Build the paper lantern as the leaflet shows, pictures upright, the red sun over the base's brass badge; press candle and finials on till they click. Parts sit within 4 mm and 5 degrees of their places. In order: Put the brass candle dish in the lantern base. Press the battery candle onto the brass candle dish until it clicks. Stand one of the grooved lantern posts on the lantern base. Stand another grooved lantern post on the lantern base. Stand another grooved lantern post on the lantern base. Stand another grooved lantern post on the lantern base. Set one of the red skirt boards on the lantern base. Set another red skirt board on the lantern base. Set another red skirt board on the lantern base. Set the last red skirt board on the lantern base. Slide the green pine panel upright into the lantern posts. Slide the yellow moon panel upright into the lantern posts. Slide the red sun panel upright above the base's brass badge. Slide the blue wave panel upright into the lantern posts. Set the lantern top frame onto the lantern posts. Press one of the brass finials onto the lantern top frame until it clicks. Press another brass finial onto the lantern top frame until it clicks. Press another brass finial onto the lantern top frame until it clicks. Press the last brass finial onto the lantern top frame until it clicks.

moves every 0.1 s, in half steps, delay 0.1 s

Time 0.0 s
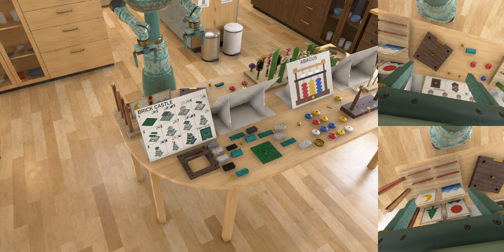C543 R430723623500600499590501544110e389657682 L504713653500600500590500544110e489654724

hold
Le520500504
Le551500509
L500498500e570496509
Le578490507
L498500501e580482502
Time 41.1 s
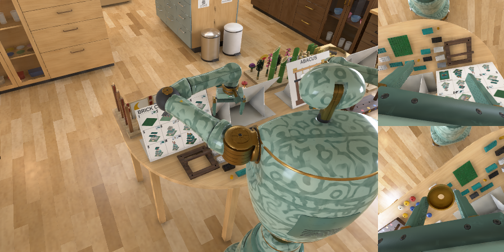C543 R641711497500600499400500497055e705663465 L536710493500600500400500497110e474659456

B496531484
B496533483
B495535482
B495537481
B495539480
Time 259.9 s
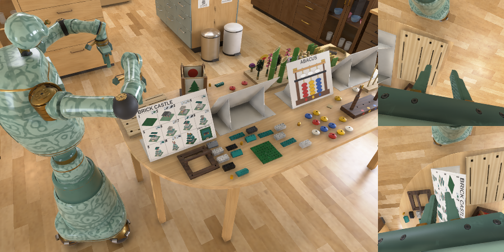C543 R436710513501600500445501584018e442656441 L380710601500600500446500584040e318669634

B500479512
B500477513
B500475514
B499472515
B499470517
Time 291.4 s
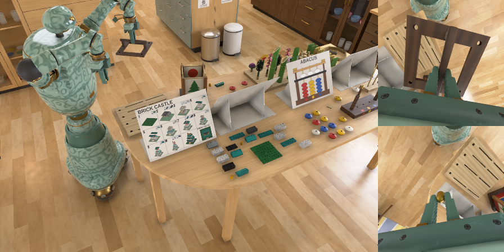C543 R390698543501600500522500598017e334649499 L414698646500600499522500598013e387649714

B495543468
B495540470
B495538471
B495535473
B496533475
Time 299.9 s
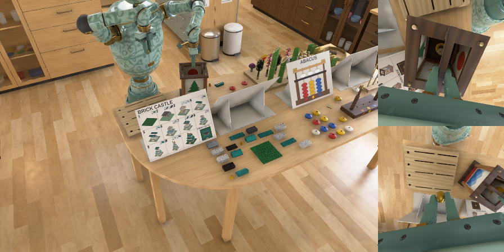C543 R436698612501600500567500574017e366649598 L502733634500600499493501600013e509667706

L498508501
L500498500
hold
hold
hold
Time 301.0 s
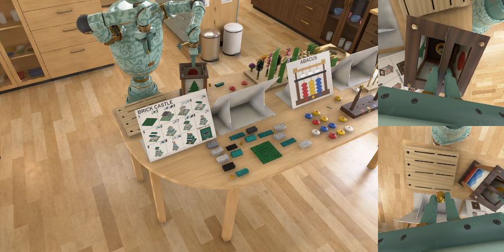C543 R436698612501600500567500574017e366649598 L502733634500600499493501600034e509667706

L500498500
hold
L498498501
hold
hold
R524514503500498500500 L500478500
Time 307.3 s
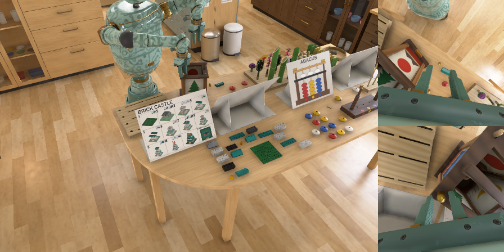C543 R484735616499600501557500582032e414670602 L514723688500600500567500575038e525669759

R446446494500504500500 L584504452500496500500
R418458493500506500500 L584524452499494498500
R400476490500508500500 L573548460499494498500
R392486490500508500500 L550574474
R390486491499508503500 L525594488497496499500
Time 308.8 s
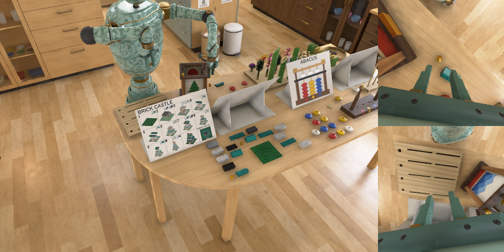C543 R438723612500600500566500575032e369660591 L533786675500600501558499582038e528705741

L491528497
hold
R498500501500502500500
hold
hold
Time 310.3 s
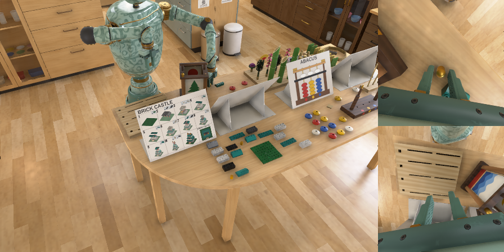C543 R437723612500600500567500574032e369660591 L533801675500600500556500583017e526713739

hold
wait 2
L498466501
L500434500e511456509
L500408500
L498396501503500501500
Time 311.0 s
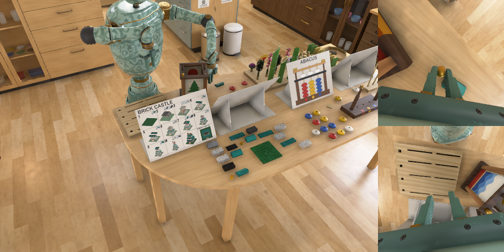C543 R437723612500600500567500574032e369660591 L533789674500600499557500582017e528706741

L500388500
L500388500
L501388502
L500386500
L500388500
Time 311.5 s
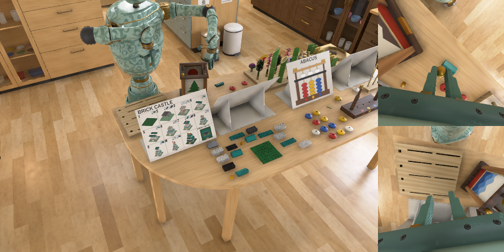C543 R437723612500600500567500574032e369660591 L533759674500600500556500583017e529690745

L500388500
L497390497
L489392487
L473412462
R500498500 L457436436
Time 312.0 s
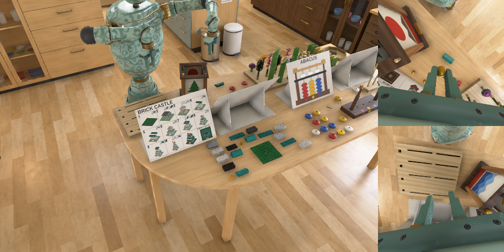C543 R438723612500600500567500574032e369660591 L530731671500600500556500583017e527675742

L445468421
L442490418500502500500
L457512438
L473524462
L487520485
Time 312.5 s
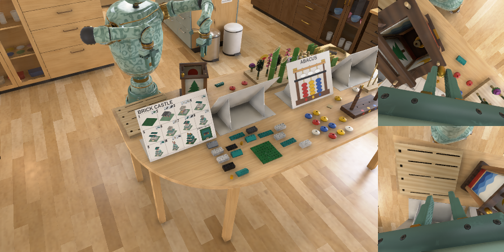C543 R438723612500600500567500574032e369660591 L518730653499600501557500582017e522672725

hold
L498500501
hold
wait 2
L501500502
L503504501
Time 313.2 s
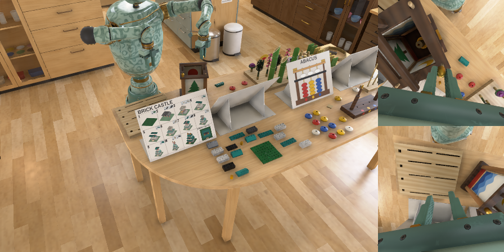C543 R438723612500600500567500574032e369660591 L518731652499600500557500582017e522673724

L503508501
L503508501
L503508501
L503508501
L503508501499500498500
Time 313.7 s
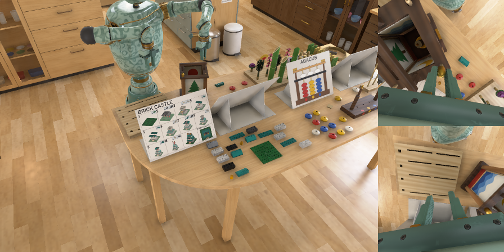C543 R438723612500600500567500574032e369660591 L518733652499600500557500582017e522675724

L503506501
L501508502
L501510502
L501510502
L500510500
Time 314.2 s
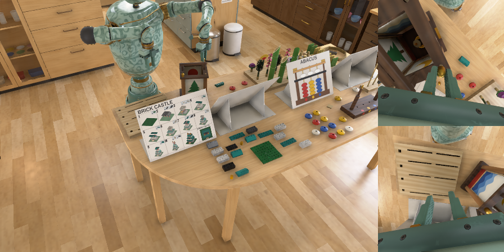C543 R438723612500600500567500574032e369660591 L519736653500600500557500582017e523676724

L498510501
L498510501
L499510503
L501510502
L500510500
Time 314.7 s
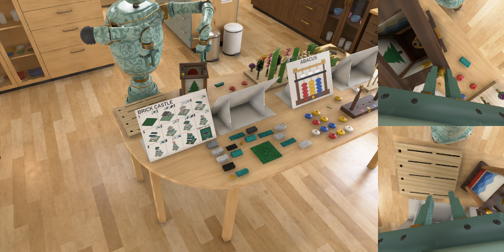C543 R438723612500600500567500574032e369660591 L519739653500600500557500582017e523678724

L500510500
L498514501
L501518502
L501522502
L500498500
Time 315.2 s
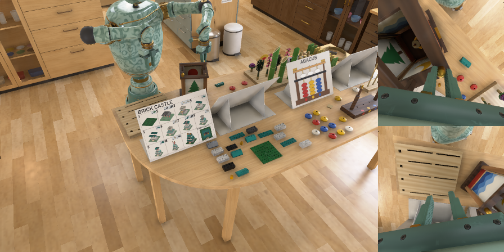C543 R437723612500600500567500574032e369660591 L519740653500600500557500582017e523678724

L500496500
hold
hold
hold
hold
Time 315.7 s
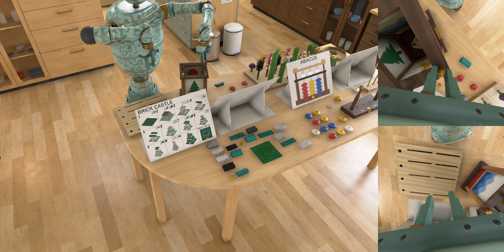C543 R438723612500600500567500574032e369660591 L519740653500600500557500582017e523678724

hold
L499498503500500500515
hold
hold
L500498500
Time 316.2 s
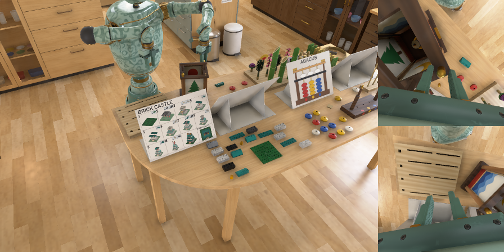C543 R438723612500600500567500574032e369660591 L519740653500600500557500582032e523678724

hold
hold
hold
L499480503
L499460504
L495446518500502500500
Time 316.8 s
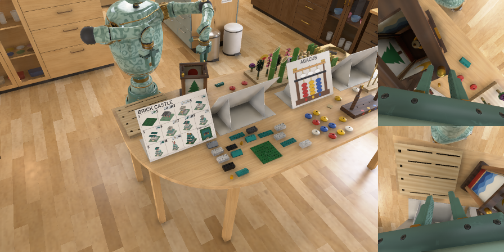C543 R438723612500600500567500574032e369660591 L519737653500600500557500582032e523676725

L489444537500504500500
L480458563500506500500
L474476584500506500500
L471484593501508502500
L471486593501508502500
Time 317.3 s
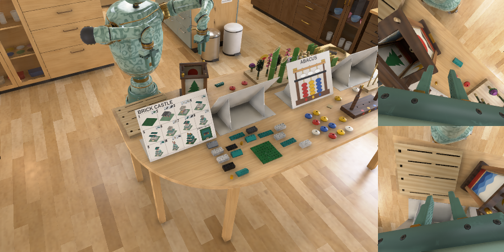C543 R438723612500600500567500574032e369660591 L515726668501600499561500579032e525669742

L472486589501508502500
L474488584503508501500
L479490567503508501500
L484494549
L491496526
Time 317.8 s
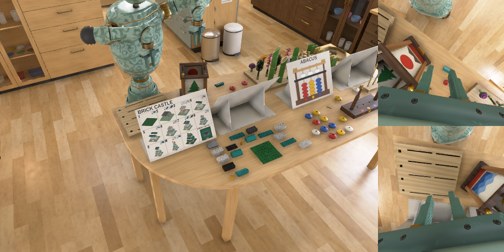C543 R438723612500600500567500574032e369660591 L508723688500600499566501575032e525669760

hold
hold
hold
B500502497
B501508488
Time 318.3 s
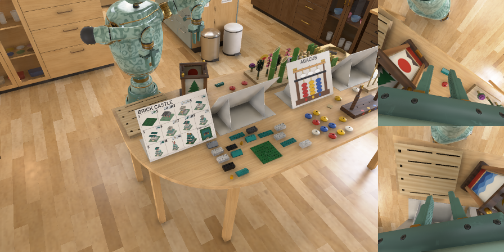C543 R438723612500600500567500574032e369660591 L508723690499600499566501575032e525668761

B502516475
B503524461
B504532449
B505538439
L501500502 B506543432
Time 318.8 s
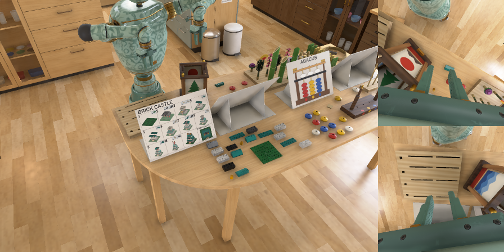C543 R432723616500600500576500565032e361660606 L512723684499600500576501565032e541668749

B507546427
B507547424
B507547425
B507546427
B506542433
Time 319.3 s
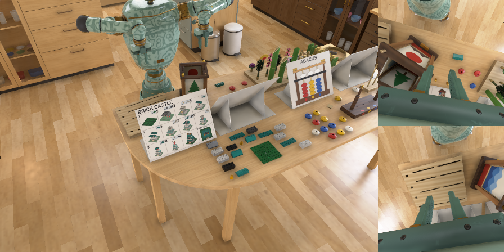C543 R424723625500600500591500542032e352660635 L519723668499600500591501542032e565668723

B505537441
B504531451
B502523464
B501515477
B501506490
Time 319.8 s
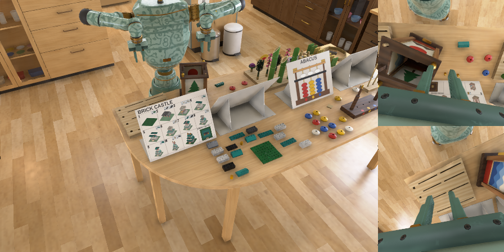C543 R419723632500600500597500524032e351660653 L521723657499600500597501525032e575668705

hold
hold
hold
hold
hold
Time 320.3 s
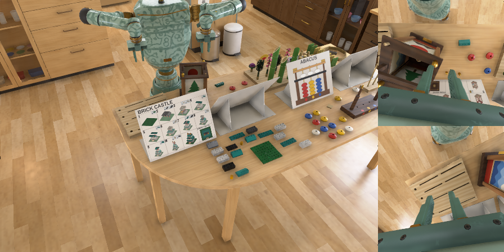C543 R419723632500600500597500523032e351660653 L521723657499600500597501524032e575668705

hold
L518500477500496500506
L539500452500492500500
L555500430500490500500
L562500419500488500500
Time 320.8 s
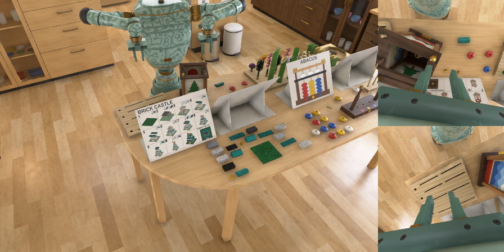C543 R419723632500600500597500523032e351660653 L527723650499600500596501528038e575670703

L567498414499488498500
L567502414497486499500
L562516419497486499500
L557536427497484499500
L542566447497484499500
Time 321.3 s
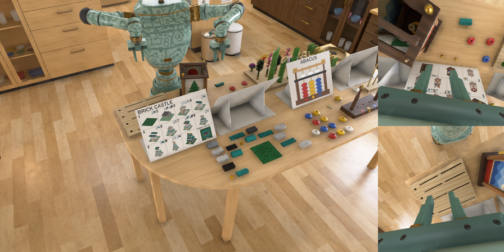C543 R419723632500600500597500523032e351660653 L546727626499600501591501541038e570674693

L524590469497486499500
L510604486497486499500
L503608497497486499500
L498608501498486501500
L498608501498488501500
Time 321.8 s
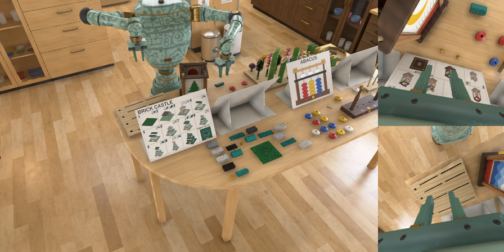C543 R419723632500600500597500523032e351660653 L549751621500600501586500551038e570688689

L499610503497488499500
L499608503499488498500
L498608501500486500500
L498602501498488501500
L498582501498490501500
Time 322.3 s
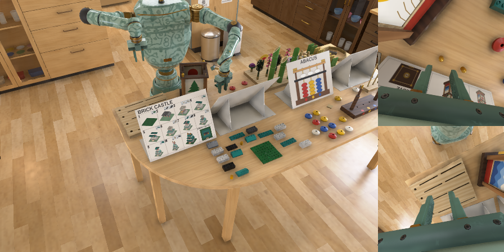C543 R419723632500600500597500523032e351660653 L549781621500600501579499561038e567703686

L498558501498494501500
L498530501e494510495
hold
hold
hold
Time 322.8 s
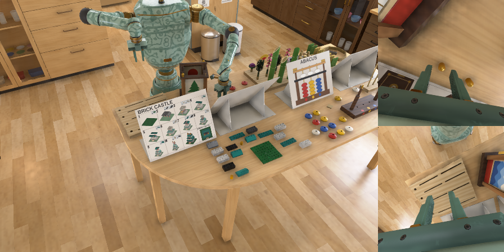C543 R419723632500600500597500523032e351660653 L549791621500600500577500564038e565707685

L506520498499498498500
L511540496
L510544497
L502538499498500501500
L501522502
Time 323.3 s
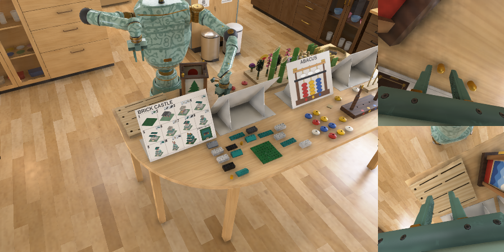C543 R419723632500600500597500523032e351660653 L551799620500600500576500565038e562712684

L501506502
hold
L500498500500500500462
hold
hold
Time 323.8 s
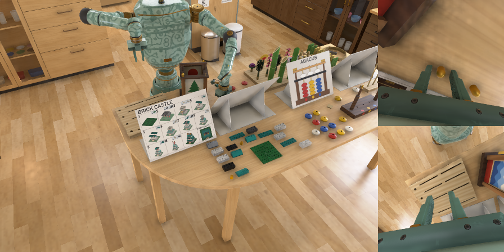C543 R419723632500600500597500523032e351660653 L551801621500600500576500565038e562713684

hold
hold
hold
hold
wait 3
L499470503
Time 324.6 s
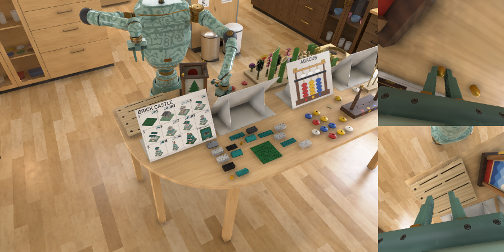C543 R419723632500600500597500523032e351660653 L551801621500600500576500565017e562713684

L499440503
L502412499
L500400500
L500394500
L501394502e513440508
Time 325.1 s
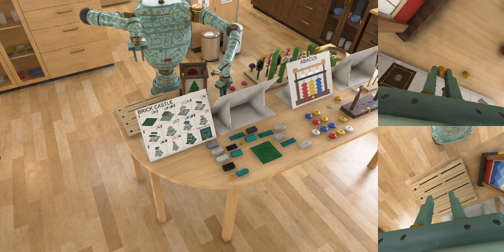C543 R419723632500600500597500523032e351660653 L551776621500600499576501565017e568701688

L501396502
L500392500
L500394500502500499500
L500392500
L496394501
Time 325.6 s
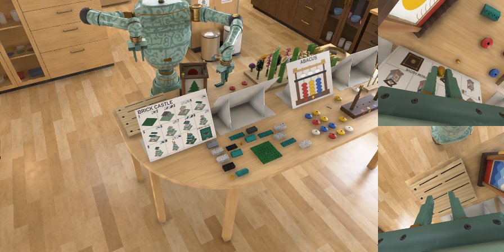C543 R419723632500600500597500523032e351660653 L551750621500600499576500565017e570686690

L492396501
L470404499
L444420497
L420448494
L405474492
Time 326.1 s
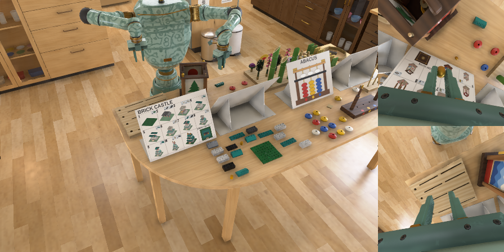C543 R419723632500600500597500523032e351660653 L539728620500600500576500565017e565674688

L400492494
L404500495
L430512497
L458524499
L484520501
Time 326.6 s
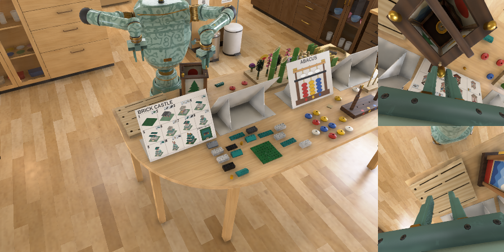C543 R419723632500600500597500523032e351660653 L518730619500600500576500565017e556672680

hold
L500498500500500500500
hold
hold
hold
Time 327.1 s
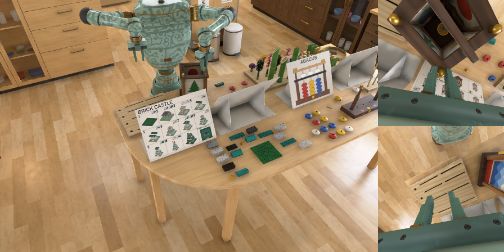C543 R419723632500600500597500523032e351660653 L518731618500600500576500565017e556673680

L503502501
L504506501499500503500
L506506498
L506506498
L504506499
L504508501
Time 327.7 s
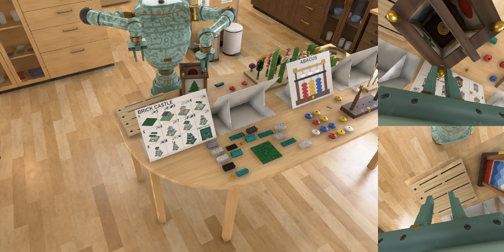C543 R419723632500600500597500523032e351660653 L519733618499600500576501565017e557674680

L506506500
L506506500
L506506498
L504508499
L502508499
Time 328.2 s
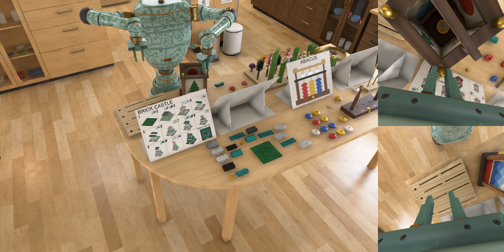C543 R419723632500600500597500523032e351660653 L521735617499600500576501565017e558676680

L501510502
L501510502
L501510502
L500510500
L498510501
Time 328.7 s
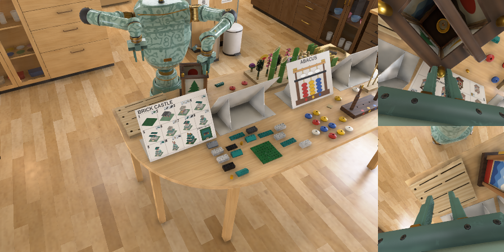C543 R419723632500600500597500523032e351660653 L521738617499600500576501565017e558677680

L498510501
L501510502
L501512502
L501516502
L501520502500500500500
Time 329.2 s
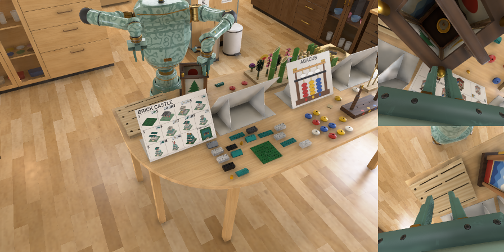C543 R419723632500600500597500523032e351660653 L521739617499600499576502565017e558678680

L502500499
hold
hold
hold
hold
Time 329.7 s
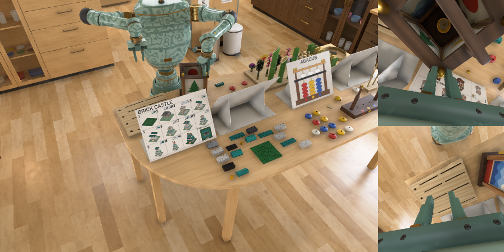C543 R419723632500600500597500523032e351660653 L521740617499600499576502565017e558678680

hold
L501498502500500500515
hold
hold
hold
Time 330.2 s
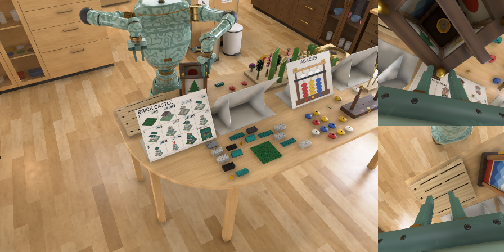C543 R419723632500600500597500523032e351660653 L521740617499600499576502565032e558678680

hold
hold
hold
L498476501
L503456501500500500506
L525448507
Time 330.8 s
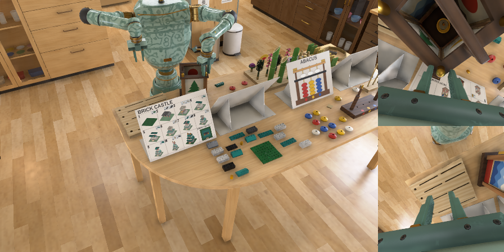C543 R419723632500600500597500523032e351660653 L521736617499600499576502565032e558676680

L553452515499498498500
L581468523500494500500
L595490529500492500500
L604498530502492499500
L603500528502494499500
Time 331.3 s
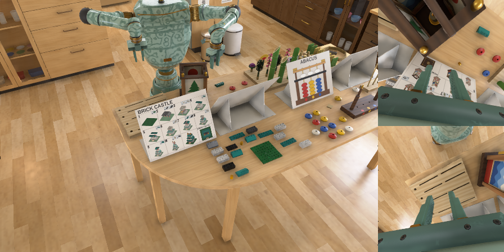C543 R419723632500600500597500523032e351660653 L540728622499600498573502568038e568674691

L603506528502492499500
L599516527500492500500
L583544524499492498500
L562572518501490497500
L533594511502490499500
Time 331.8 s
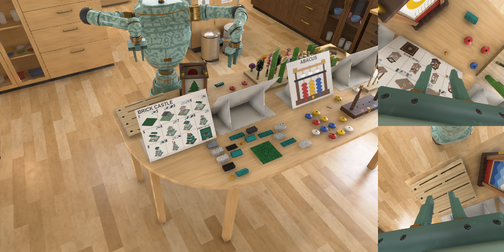C543 R419723632500600500597500523032e351660653 L566738629499600500567501574038e577681701

L512602505500492500500
L501606502499494498500
L498608501499494498500
L498608501498492501500
L498608501498492501500
